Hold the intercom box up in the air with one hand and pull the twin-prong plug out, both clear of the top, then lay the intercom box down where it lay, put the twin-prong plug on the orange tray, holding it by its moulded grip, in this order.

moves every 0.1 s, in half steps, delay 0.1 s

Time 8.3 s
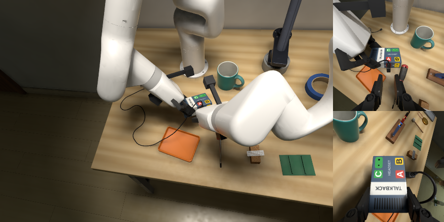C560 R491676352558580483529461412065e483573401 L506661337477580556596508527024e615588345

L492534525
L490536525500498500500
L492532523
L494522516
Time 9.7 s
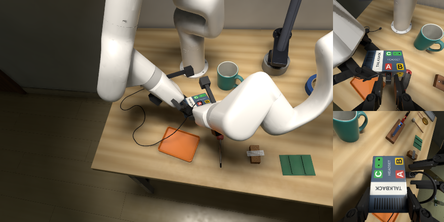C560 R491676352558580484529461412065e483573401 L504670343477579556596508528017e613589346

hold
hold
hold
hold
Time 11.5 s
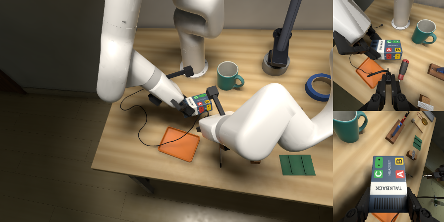C560 R491676352558580484528461412065e483573400 L508665332477579556596508527010e614589344

L500498494
hold
hold
hold
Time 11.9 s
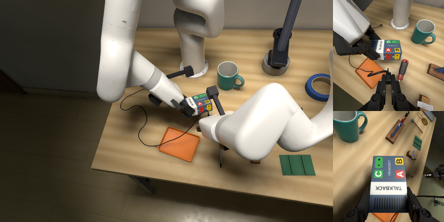C560 R491676352558580484528461412065e483573400 L508664331477579556596508528010e614589343

hold
hold
R497504505502502499500 L498502501
R494512510506504500500 L494508500502496499500
R486532525516510500500 L483518498504490501500
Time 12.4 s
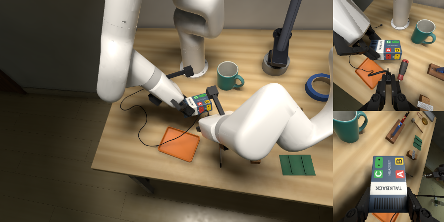C560 R490677353558580484527463411065e483573400 L508665331477579556596508528010e614589343

R479548537525516499500 L473530499507482502500
R473562553532522497500 L458546499509474502500
R473562561534522497500 L448560500513466503500
R476564571537522498500 L439568498515462502500
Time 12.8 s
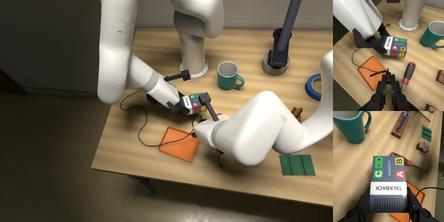C560 R486687361557582492516480403065e478576395 L500673330468576557590506543010e611593341

R478560572535520499500 L435568497516458504500
R485558558527516499500 L435566497514460505500
R488556541518510499500 L437564498514462505500
R495548520510504499500 L449556497511466503500
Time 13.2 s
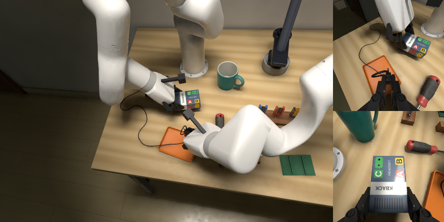C560 R482699372558582501505498400065e471582389 L489685329452570554576502565010e605601339

R498536509 L460542496509472502500
R500520500 L473524499505482503500
R500510500 L484514500
L494506500501496502500
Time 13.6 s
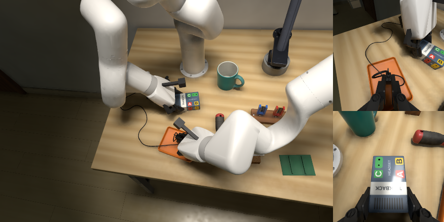C560 R482704374558582503504500400065e468585386 L483692329444567550567500574010e602605338

hold
hold
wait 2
R499502498500502500524
hold
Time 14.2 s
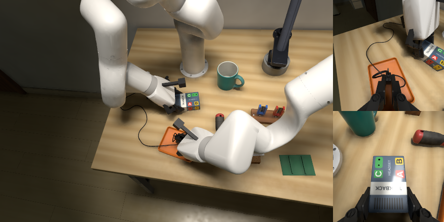C560 R482704374558582502504500400065e468585386 L483692329444566549566500575010e602605338

hold
hold
hold
hold
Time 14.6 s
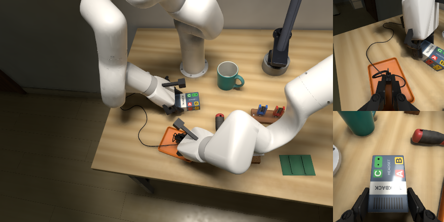C560 R482704373557582502503500400080e468585386 L483692329444566550566500575010e602605338

hold
hold
R498498501 L499502498
R496494501 L501506498
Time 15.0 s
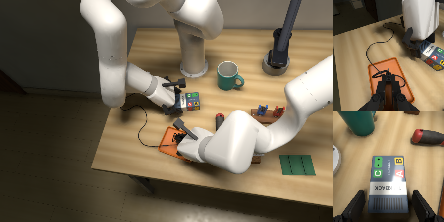C560 R482704373558582502503500400089e468585386 L482692329444566549566500575010e602605338

R488484501 L504514491
R479470499 L508524485
R466452499 L511532478
R458434499 L511536478
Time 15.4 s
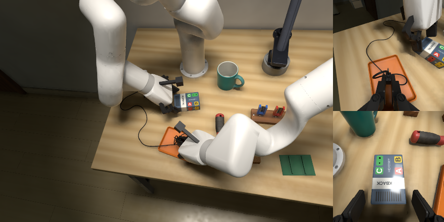C560 R479699373557582502503500400089e470583388 L484696326444566549566500575010e602607337

R452424499 L508534483
R454424500 L504526491
R463436500 L501518496
R475458501 L501510498
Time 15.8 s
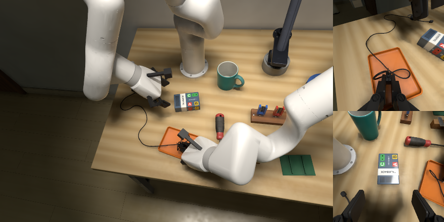C560 R470685373557582501503500400089e473579393 L485701324444566550567500575010e602611335

R487480499
L500502500
hold
hold
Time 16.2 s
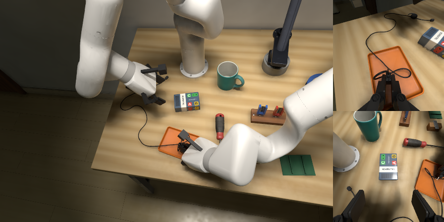C560 R468682373557582502503500400089e473579393 L485702324444566549566500575010e602611335

hold
L500500500500500500526
hold
hold
hold
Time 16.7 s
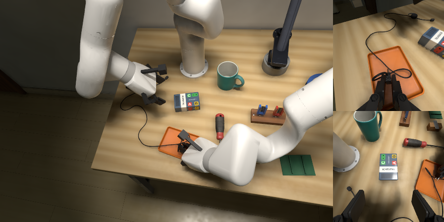C560 R468682373558582502503500400089e473579393 L485702324444566550566500575020e601611335

hold
R500498500
hold
L502498499
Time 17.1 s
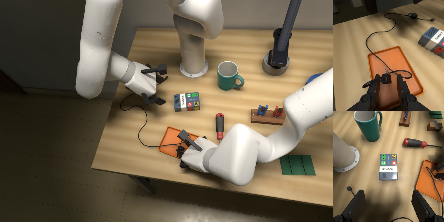C560 R468682373558582502503500400089e473579393 L485702324444566550566500575036e601611335

L505494496
L512486491
L516478483
L523464477
